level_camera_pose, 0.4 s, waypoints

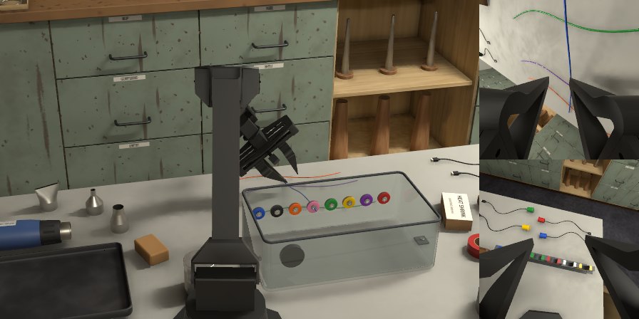R 812 661 1473, -23 69 68, 88 -15 45, 66. L 101 816 1438, 57 80 20, -77 60 -19, 26. Camera 861, 0 48 88, 100 0 0
R703665618477569568588485545066 L525704609557580520423560481026

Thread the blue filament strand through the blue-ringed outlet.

L527701596556583501419554478026
